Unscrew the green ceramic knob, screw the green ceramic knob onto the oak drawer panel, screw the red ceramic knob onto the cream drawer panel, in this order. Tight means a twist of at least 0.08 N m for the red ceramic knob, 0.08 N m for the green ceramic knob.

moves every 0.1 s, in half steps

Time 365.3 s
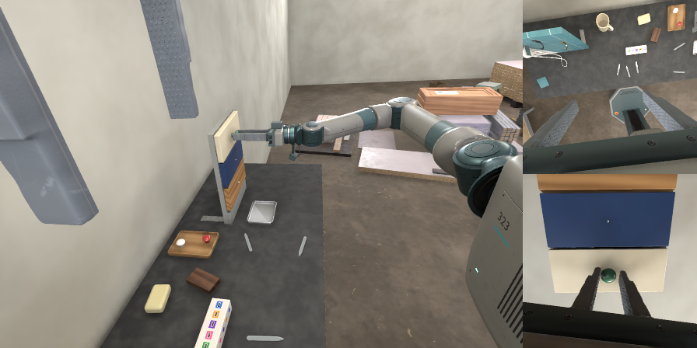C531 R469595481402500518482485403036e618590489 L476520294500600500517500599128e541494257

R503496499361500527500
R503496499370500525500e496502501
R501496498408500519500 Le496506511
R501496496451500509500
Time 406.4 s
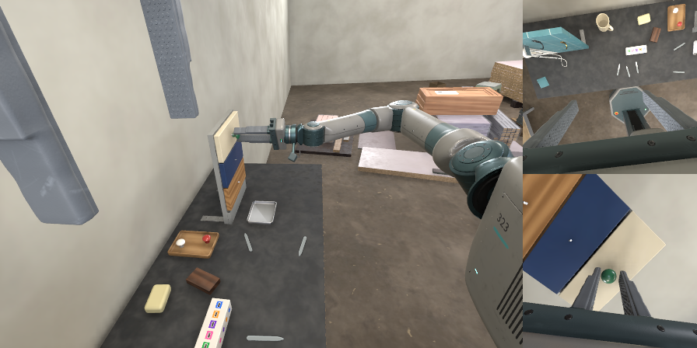C531 R470595481402500518490416446036e619593489 L476520294500600500517500599128e541494258

hold
hold
hold
R501494496508500501500
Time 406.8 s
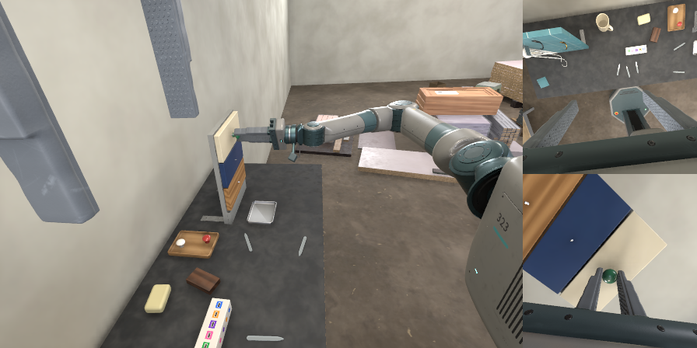C531 R470595482402500519490416446028e619593489 L476520295500600500517500599128e541494258

R501494496546498494500
R502494494589498485500
R502494494621498478500
R502494494634498476500
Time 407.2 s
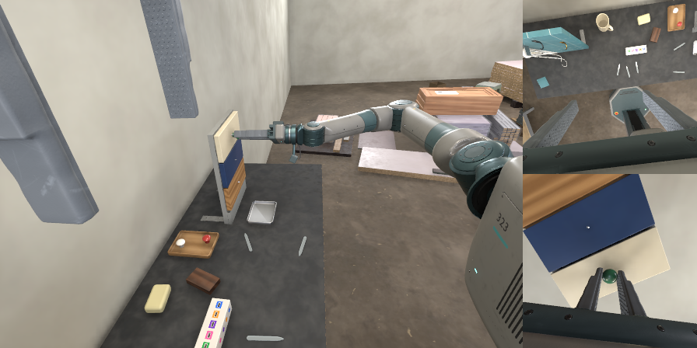C531 R470595482402500518484454413028e619593489 L476520295500600500517500599128e541494258

R502494494638498475500
R502494494640498476500
R502494492640498476500
R502494492638498475500
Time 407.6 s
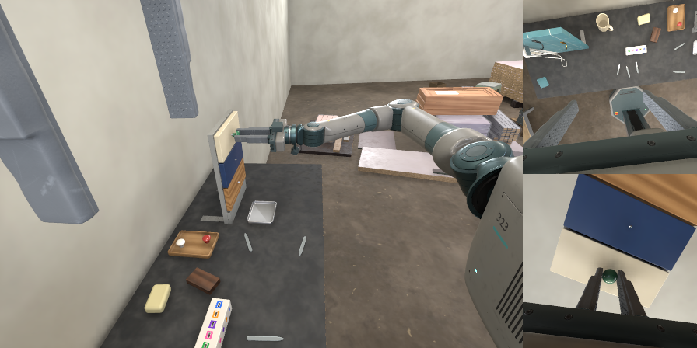C531 R470595482402500519483535408028e619592489 L476520295500600500517500599128e541494258

R502494492638498475500
R502494492638498475500
R503494490641498474500
R505494491641498474500
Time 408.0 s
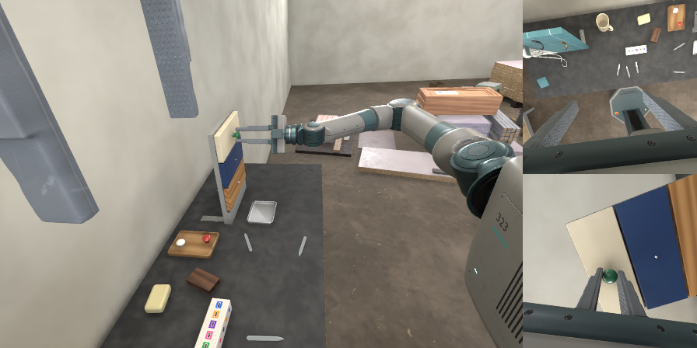C531 R470595482402500519493593463028e619591489 L476520295500600500517500599128e541494258

R505494491639498473500
R505494491639498473500
R505496491639498473500
R505496491639498473500
